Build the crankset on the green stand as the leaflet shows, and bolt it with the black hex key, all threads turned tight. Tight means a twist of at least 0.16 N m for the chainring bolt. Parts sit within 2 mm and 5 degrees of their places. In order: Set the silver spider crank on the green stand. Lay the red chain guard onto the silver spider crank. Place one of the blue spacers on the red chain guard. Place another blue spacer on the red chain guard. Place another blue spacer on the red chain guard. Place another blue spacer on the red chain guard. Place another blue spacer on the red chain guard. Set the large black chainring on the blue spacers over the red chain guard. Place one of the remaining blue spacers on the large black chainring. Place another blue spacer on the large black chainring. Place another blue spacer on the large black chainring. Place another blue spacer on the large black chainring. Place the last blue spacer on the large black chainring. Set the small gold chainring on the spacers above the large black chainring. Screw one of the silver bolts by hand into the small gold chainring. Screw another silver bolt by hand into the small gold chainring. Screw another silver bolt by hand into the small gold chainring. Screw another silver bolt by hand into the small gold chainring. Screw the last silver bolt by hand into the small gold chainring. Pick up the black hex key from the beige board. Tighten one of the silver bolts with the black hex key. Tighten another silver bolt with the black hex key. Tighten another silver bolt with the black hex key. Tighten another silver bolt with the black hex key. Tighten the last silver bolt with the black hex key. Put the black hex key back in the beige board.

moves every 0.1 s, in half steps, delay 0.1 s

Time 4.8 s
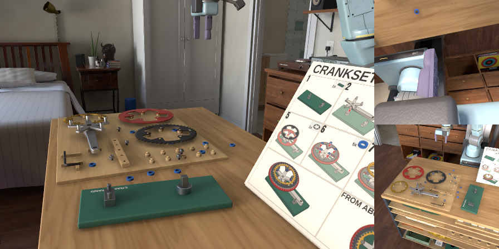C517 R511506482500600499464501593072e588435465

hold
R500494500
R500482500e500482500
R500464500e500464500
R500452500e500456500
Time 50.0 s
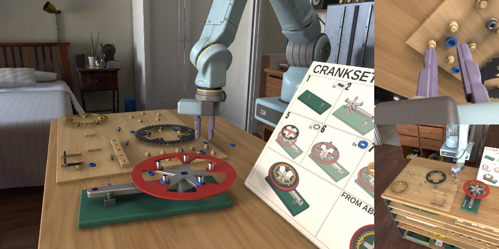C517 R511568447500600499404500527022e542445470

R506520578502534499500
R505520565502528499500
R503524547500520500500
R504526533500514500500
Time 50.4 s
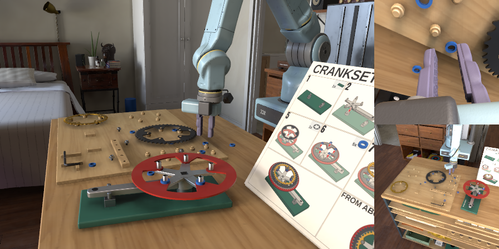C517 R512572461499600499412500547022e538445475

R502520518500508500500
hold
R502500499
hold
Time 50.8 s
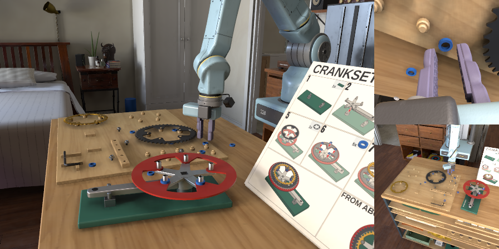C517 R513575463499600499413500550022e536446476

hold
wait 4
R500510500
R498520501
R498520501
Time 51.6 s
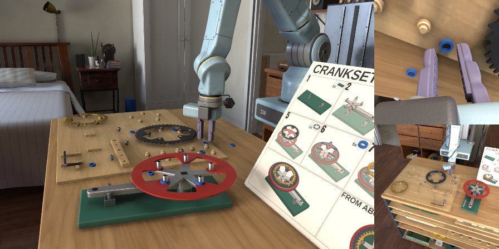C517 R513577463499600500413500550022e535448475

R498514501
R498508501
hold
hold
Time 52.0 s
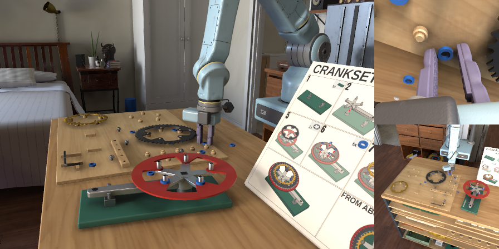C517 R512579464499600500413500550022e533449475

R500500500500500500490
hold
hold
R500500500500500500494
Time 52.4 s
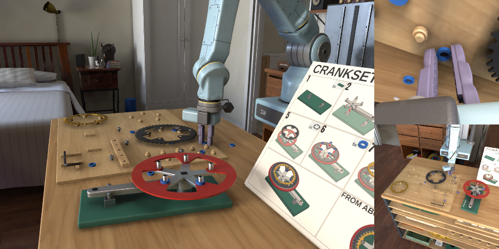C517 R512579464499600500413500550015e533449475

hold
R500500500500500500494
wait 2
R500490500
R501478497500498500500
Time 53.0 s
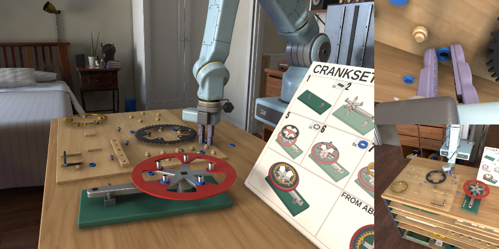C517 R512578464499600500413500550015e534449475

R501470478500484500500
R498466454500464500500
R496468429500444500500
R498472412500432500500
